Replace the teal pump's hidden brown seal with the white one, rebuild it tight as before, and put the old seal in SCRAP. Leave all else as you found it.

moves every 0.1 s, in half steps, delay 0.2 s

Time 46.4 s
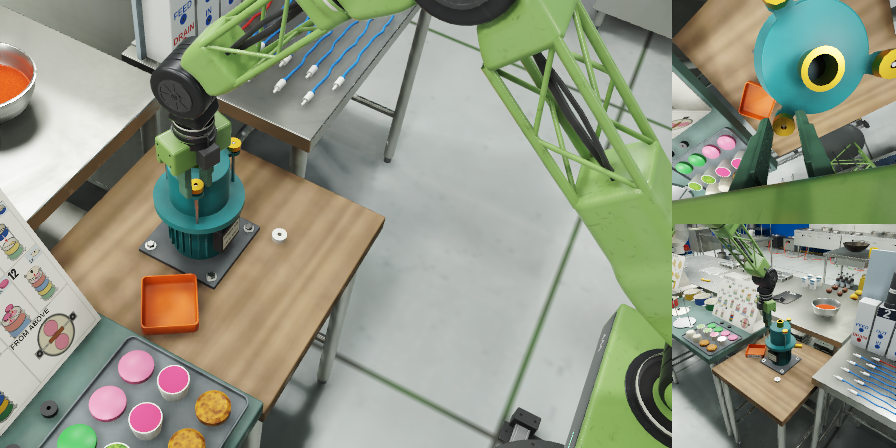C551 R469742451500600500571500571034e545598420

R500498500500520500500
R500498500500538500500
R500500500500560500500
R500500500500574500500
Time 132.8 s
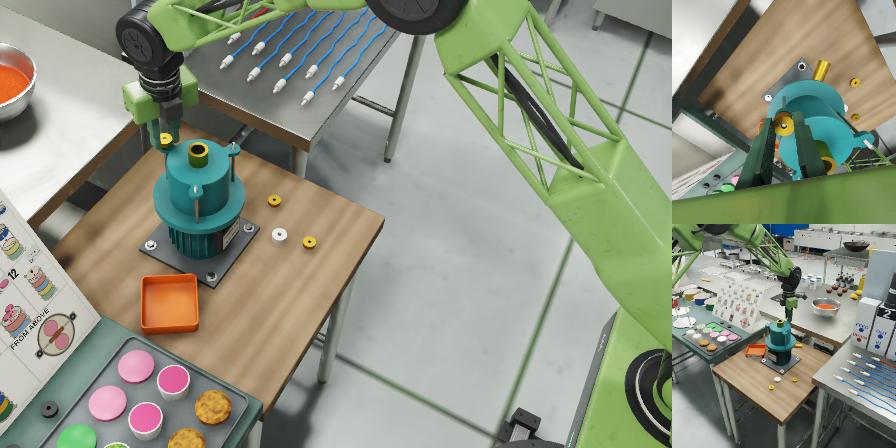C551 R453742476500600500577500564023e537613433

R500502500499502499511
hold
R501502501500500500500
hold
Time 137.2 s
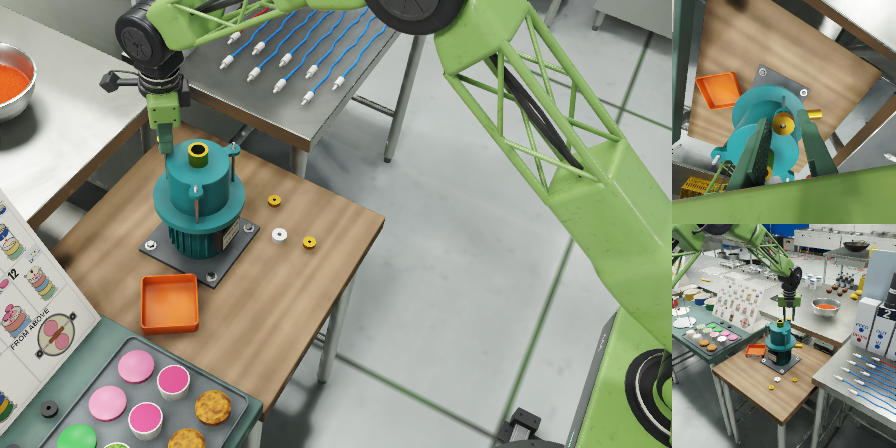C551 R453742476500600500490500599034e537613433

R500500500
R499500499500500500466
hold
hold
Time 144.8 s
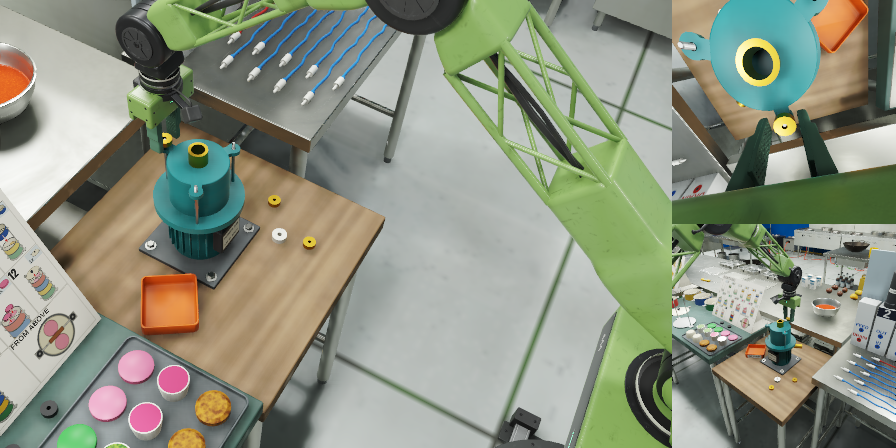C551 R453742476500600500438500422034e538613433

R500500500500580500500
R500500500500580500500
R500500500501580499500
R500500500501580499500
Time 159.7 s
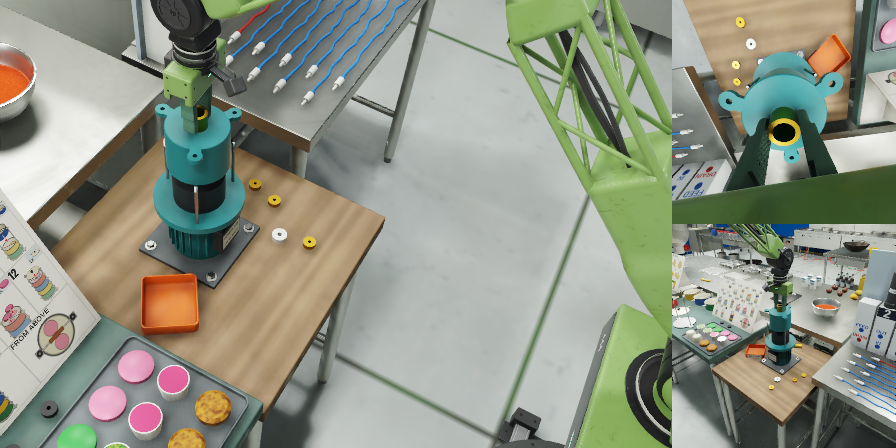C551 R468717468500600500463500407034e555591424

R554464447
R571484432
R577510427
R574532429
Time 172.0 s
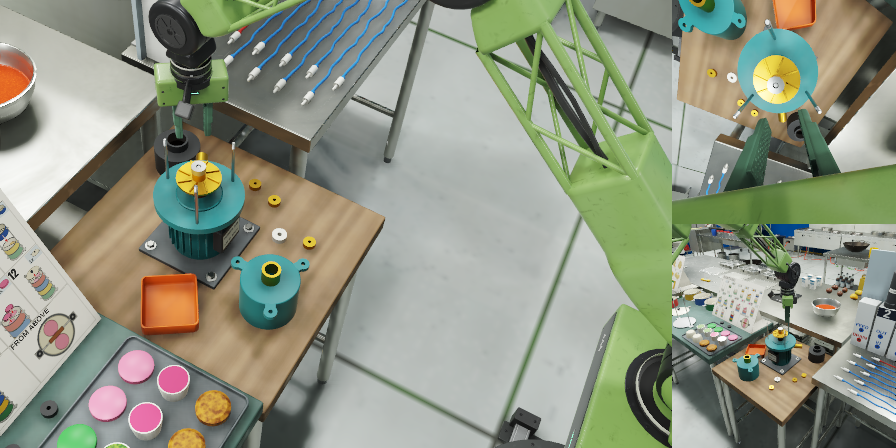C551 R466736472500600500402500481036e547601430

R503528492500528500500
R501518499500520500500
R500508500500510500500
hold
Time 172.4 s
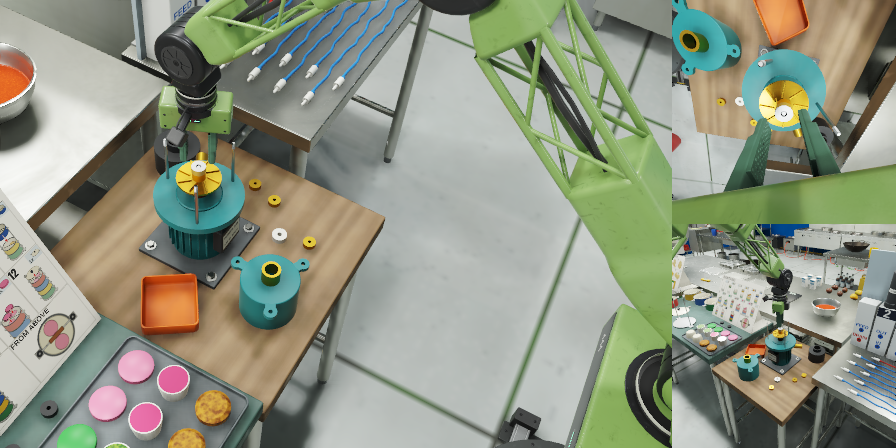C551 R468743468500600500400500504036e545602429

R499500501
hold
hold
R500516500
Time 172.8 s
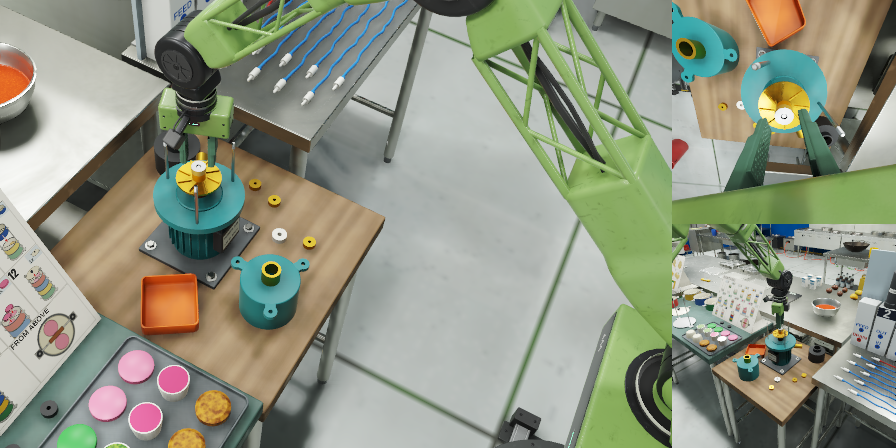C551 R468743468500600500400500507036e545603429

R501532501
R501532501
R500518500
R500508500
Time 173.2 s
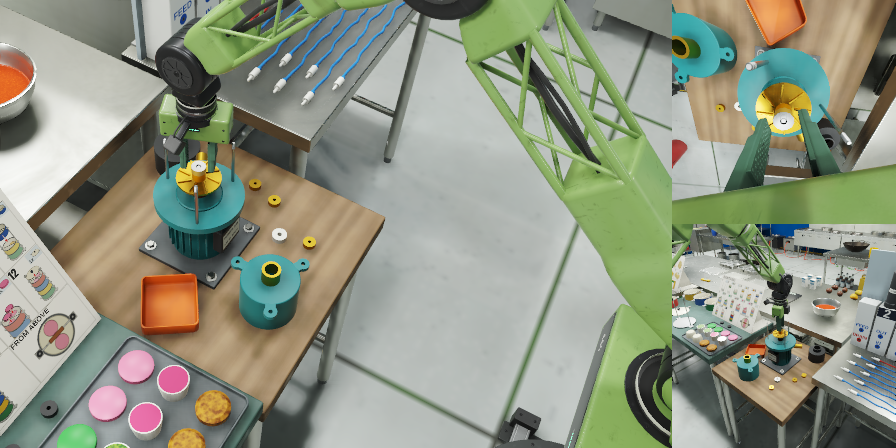C551 R468748468500600500400500507036e543605430

hold
hold
R500500500500502500464
hold
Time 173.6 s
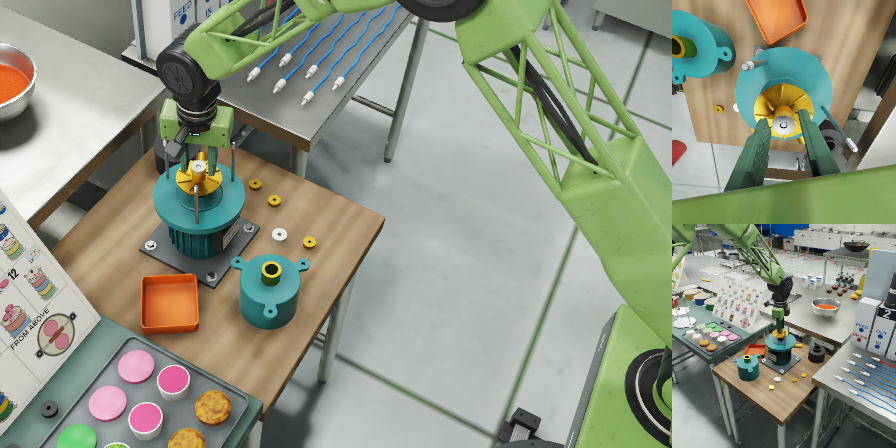C551 R468749468500600500400500506036e542606431

hold
hold
hold
hold
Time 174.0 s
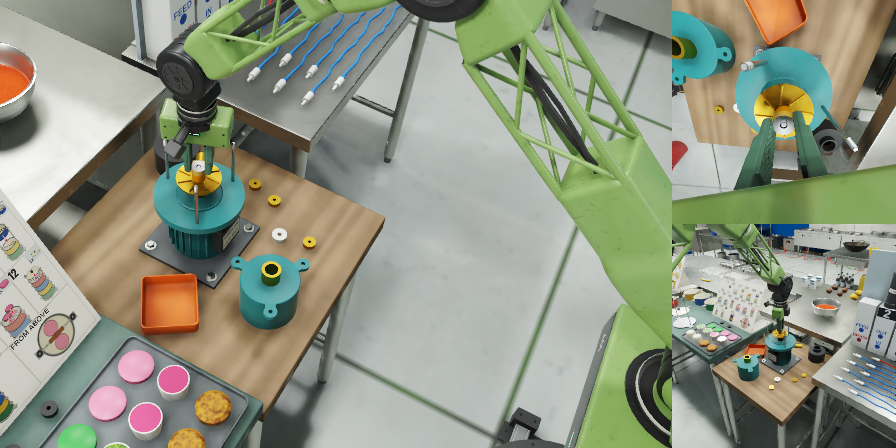C551 R468750468500600500400500507024e542606431

hold
hold
R499500499500466500500
R499500499500432500500
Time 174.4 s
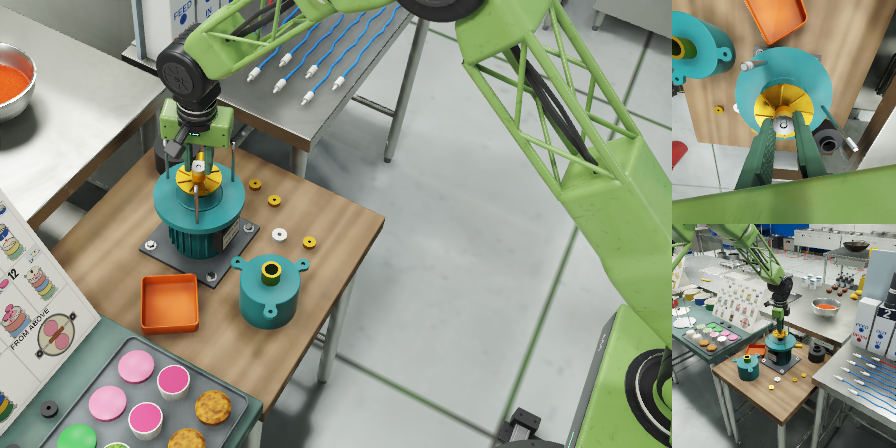C551 R468750468500600500400500507023e542606431

R500500500500420500500
R501500499499420499500
R501500499499422499500
R501500499500422500500
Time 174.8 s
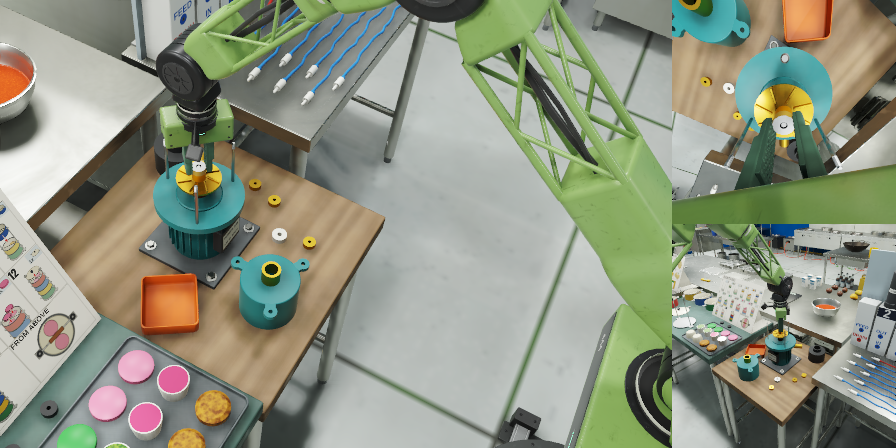C551 R468750468500600500411500453023e542606431

R501500499500422500500
R501500499499420499500
R501500499499420499500
R501500499500422500500
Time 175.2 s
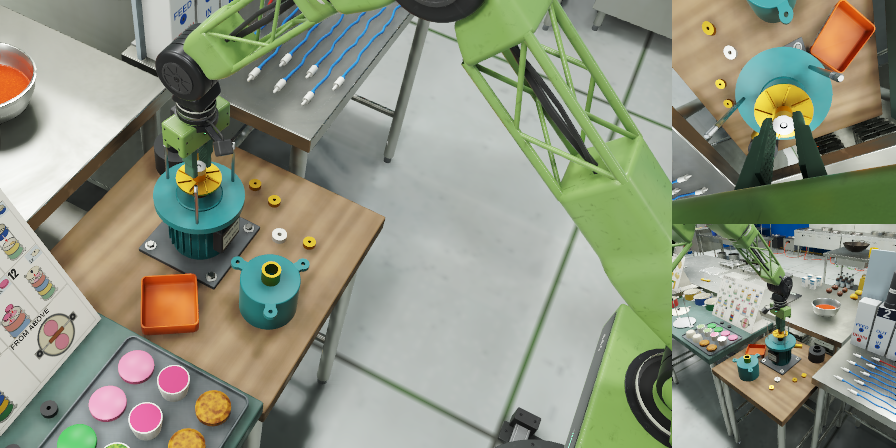C551 R468750468500600500454500411023e542606431

R503500500500422500500
R503500500499422499500
R503500500499422499500
R503500500500420500500
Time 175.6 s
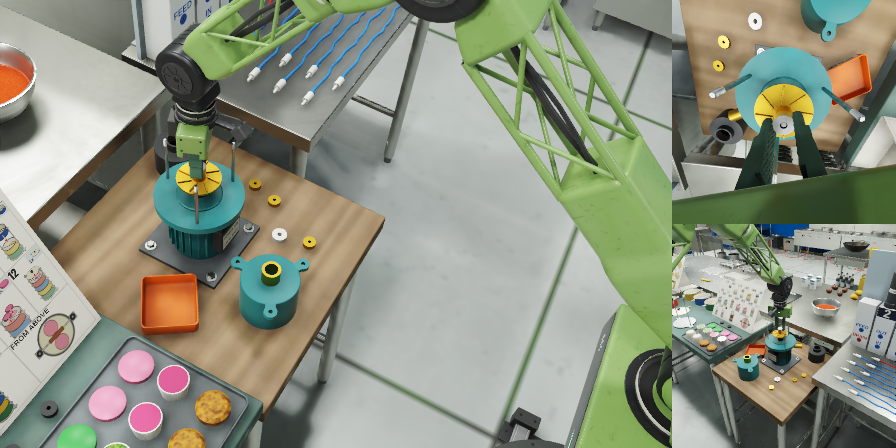C551 R468750468500600500512500401023e542606431

R501500501500420500500
R501500501499422499500
R501500501500422500500
R501500501500422500500
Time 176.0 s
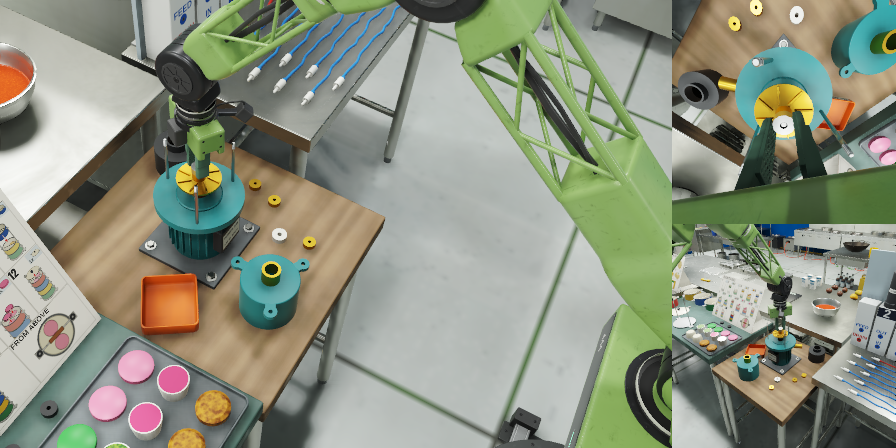C551 R468749468500600500566500425023e542606431

R501500501499422499500
R501500501499420499500
R500500503500420500500
R500500503500422500500
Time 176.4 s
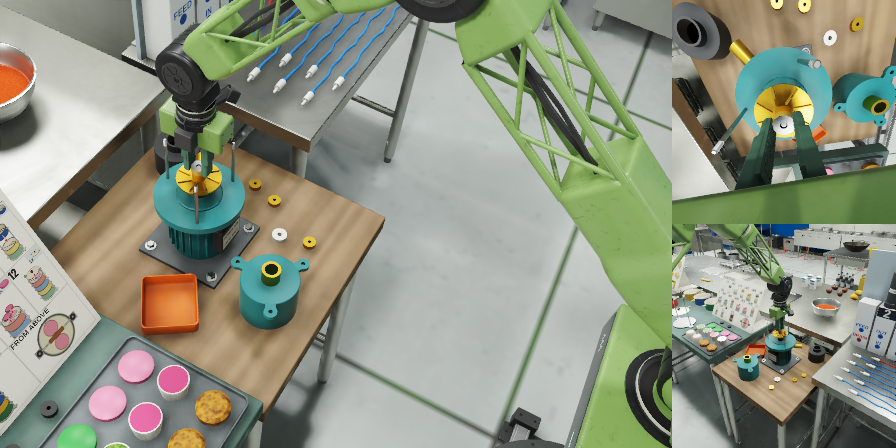C551 R468749468500600500597500476023e542606431

R500500503500422500500
R500500503500422500500
R500500503500422500500
R500500503500426500500
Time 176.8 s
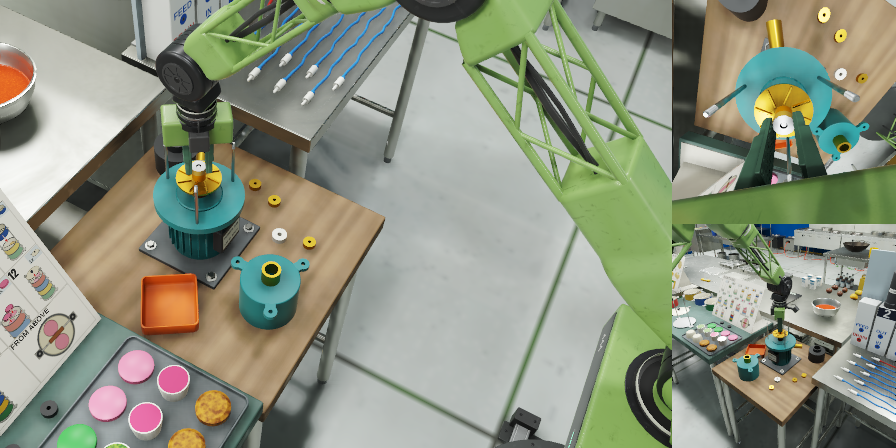C551 R468749468500600500594500535023e542606430

R500500503500454500500
hold
hold
hold
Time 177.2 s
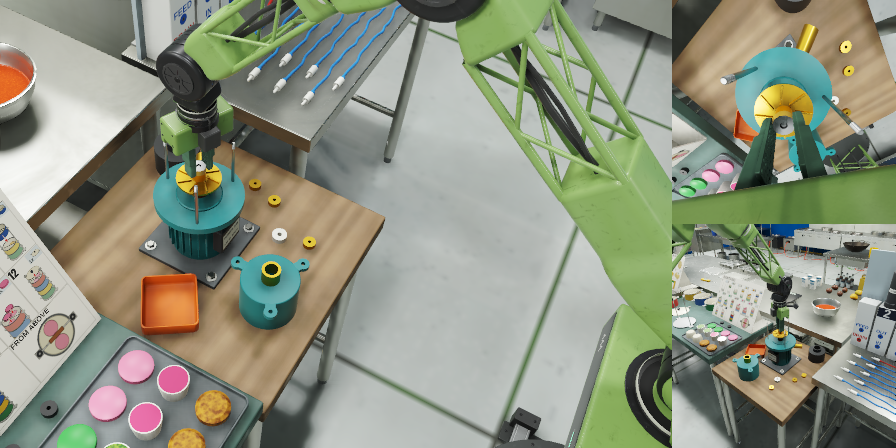C551 R468749468500600500576500565023e542606430

R499500501500500500511
hold
hold
hold
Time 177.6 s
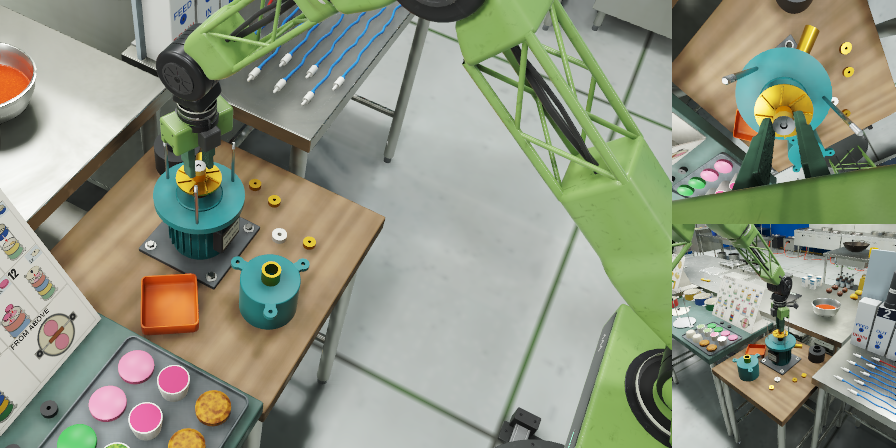C551 R468749468500600500575500566034e542606431

R500500500500510500500
R500500500500524500500
R500500500500542500500
R500500500500562500500
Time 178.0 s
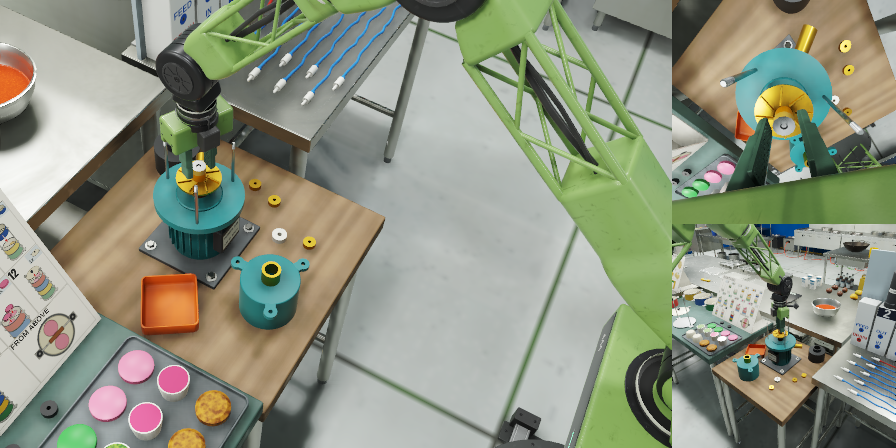C551 R468749468500600500581500559034e542606431

R500500500500576500500
R500500500500580500500
R500500500500580500500
R500500500500580500500
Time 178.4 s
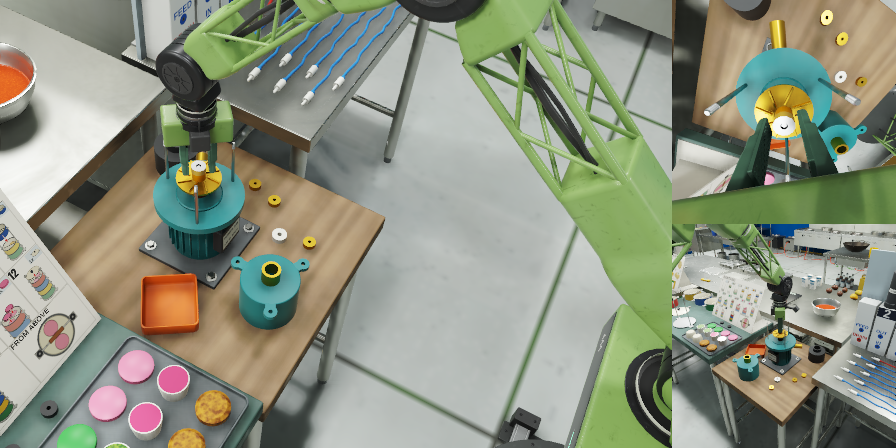C551 R468749468500600500600500509034e542606431

R500500500500580500500
R500500500500578500500
R500500500500578500500
R500500500500580500500
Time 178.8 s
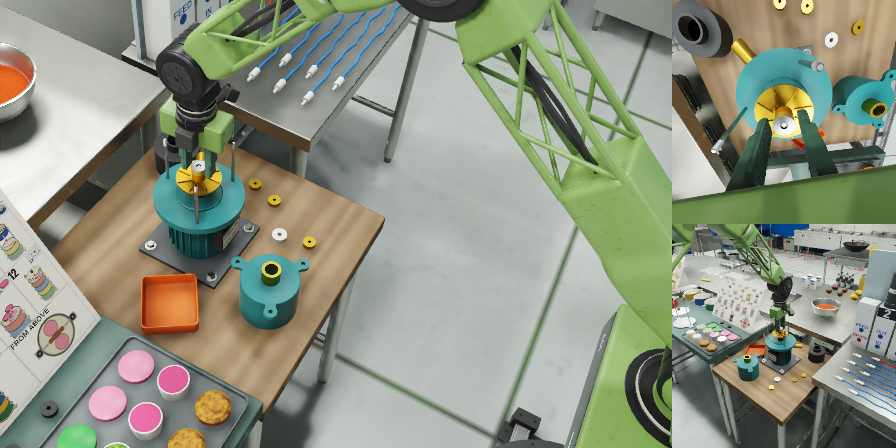C551 R468749468500600500587500451034e542606431

R500500500500580500500
R500500500500580500500
R500500500500580500500
R500500500500580500500
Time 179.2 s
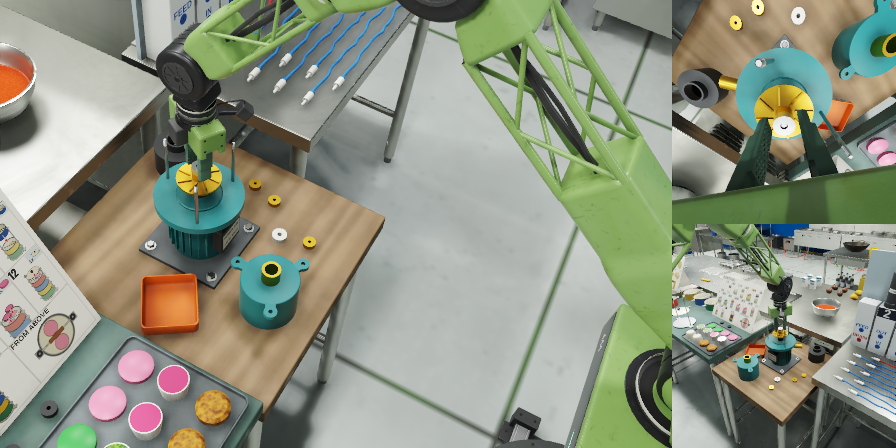C551 R468749468500600500543500410034e542606431

R500500500500580500500
R500500500499580499500
R500500500499578499500
R500500500500578500500
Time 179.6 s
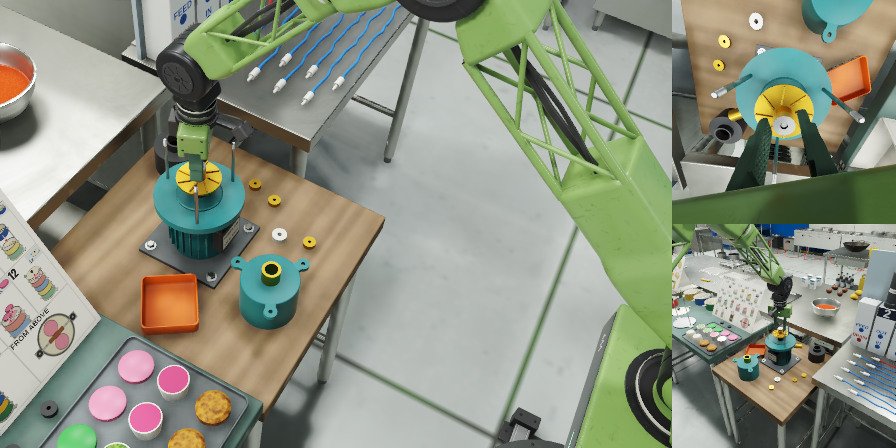C551 R468749468500600500483500401034e542606431

R500500500500580500500
R500500500500580500500
R500500500501580499500
R500498500501580499500
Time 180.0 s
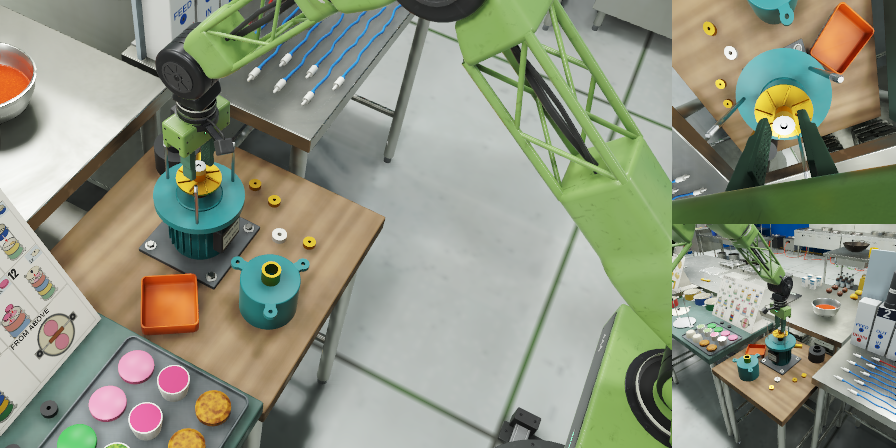C551 R468749468500600500430500429034e542606431

R500500500500580500500
R501502501500580500500
R500500500500580500500
R499500499500578500500
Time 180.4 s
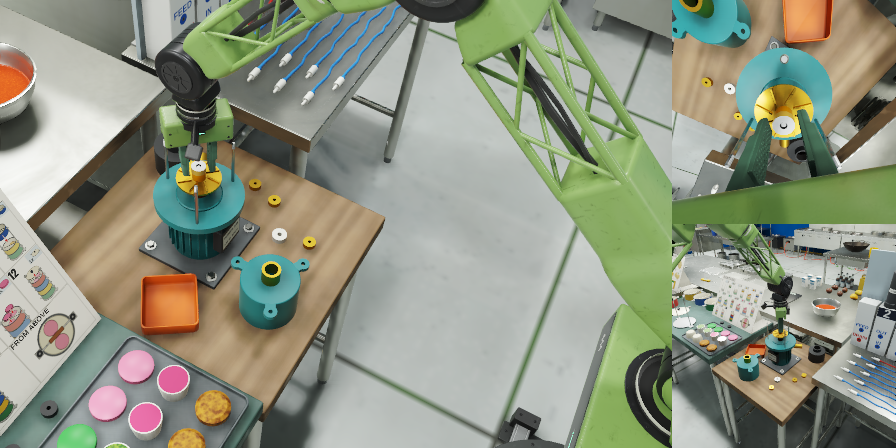C551 R468749468500600500402500483034e542606431

R500500500500578500500
R500500500500580500500
R500500500500580500500
R500500500501580499500
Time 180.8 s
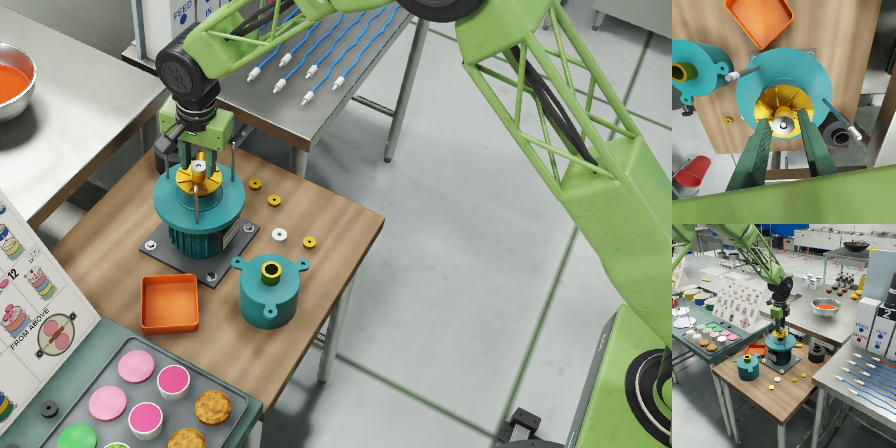C551 R468749468500600500409500542034e542606431

R500500500501580499500
R500500500500580500500
R500500500500580500500
R500500500500578500500
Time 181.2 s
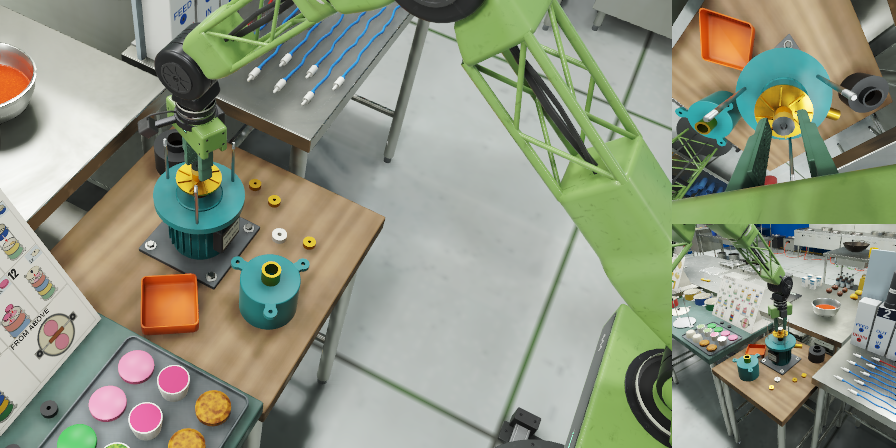C551 R468749468500600500450500587034e542606431

R500500500500578500500
R500500500500564500500
R500500500500532500500
hold
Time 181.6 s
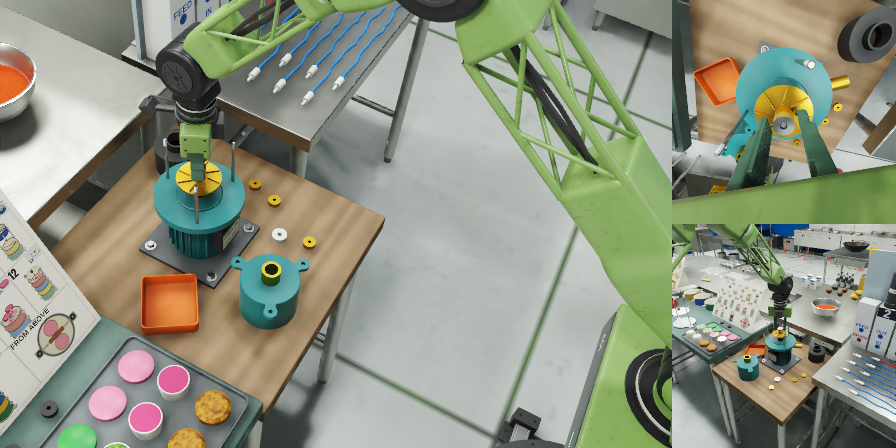C551 R468749468500600500504500600034e542606431

hold
R500500500501500499466
hold
hold
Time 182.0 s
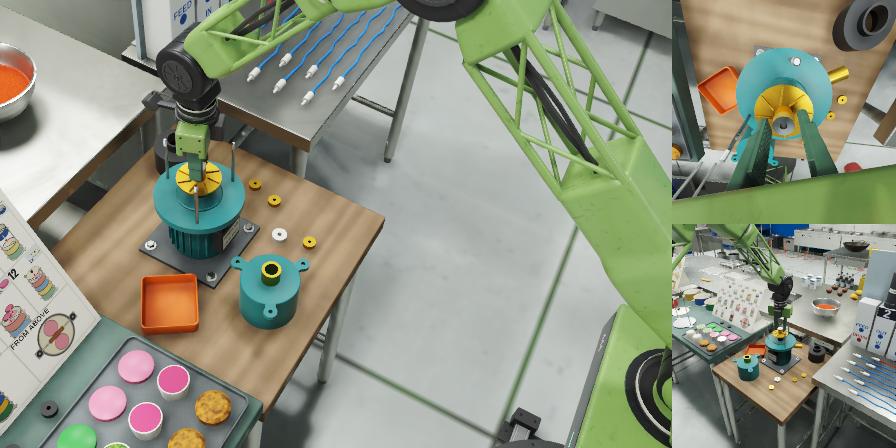C551 R468749468500600500507500600032e542606431

hold
hold
hold
R500500500499486501500
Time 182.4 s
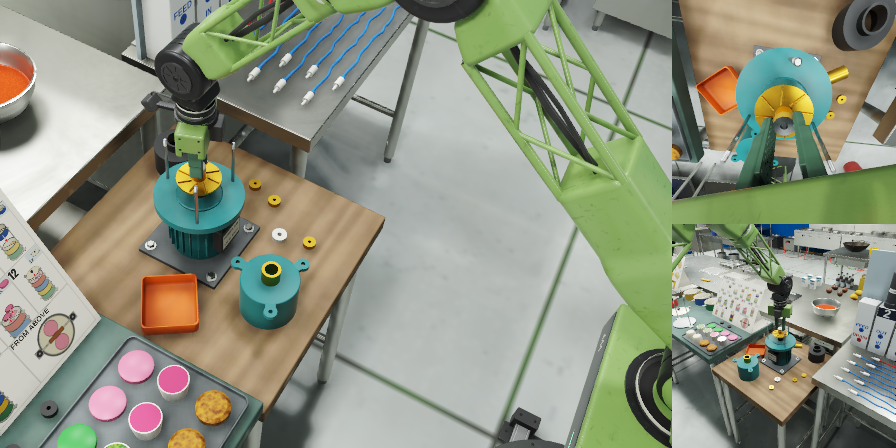C551 R468749468501600500507500600023e542606431

R500500500499454501500
R500500500500430500500
R500500500500422500500
R500500500499420501500
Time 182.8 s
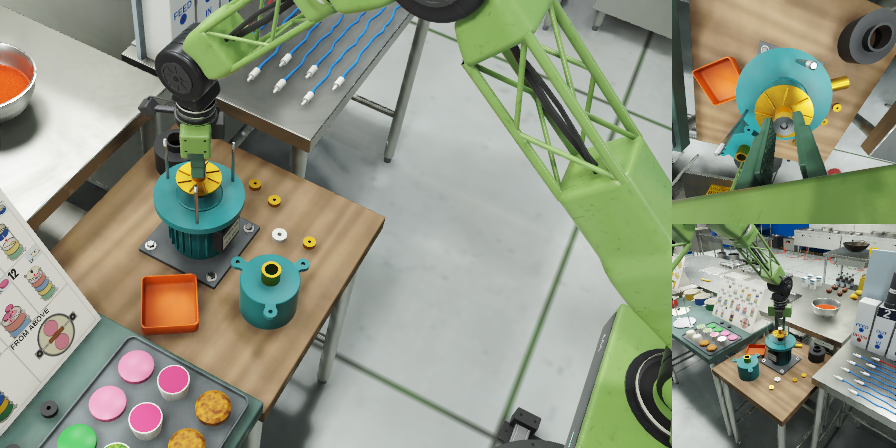C551 R468749468500600500477500597023e542606431

R501500501499420501500
R501500501500422500500
R500500500500422500500
R500500500500420500500
